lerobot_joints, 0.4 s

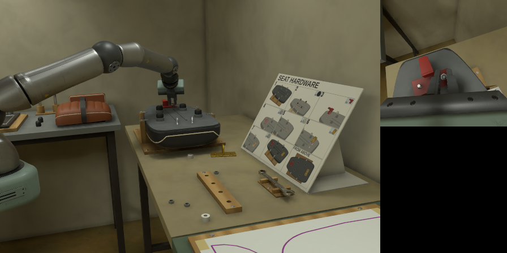R joints 14 68 43 47 -15 40 -40, 853 123 124, 48 45 -75, 68 -73 0, 12. Torso joints 507. Base. Camera -273 -1050 418, 70 67 -25, 68 -73 -4
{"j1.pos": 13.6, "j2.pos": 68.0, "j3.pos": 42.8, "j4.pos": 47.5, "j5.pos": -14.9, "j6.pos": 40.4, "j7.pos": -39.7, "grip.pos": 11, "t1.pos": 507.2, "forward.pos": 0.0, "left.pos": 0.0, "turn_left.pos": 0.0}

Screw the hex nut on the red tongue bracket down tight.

{"j1.pos": 10.0, "j2.pos": 62.5, "j3.pos": 32.9, "j4.pos": 55.0, "j5.pos": -15.4, "j6.pos": 30.4, "j7.pos": -22.6, "grip.pos": 0, "t1.pos": 507.1, "forward.pos": 0.1, "left.pos": 0.0, "turn_left.pos": 0.0}
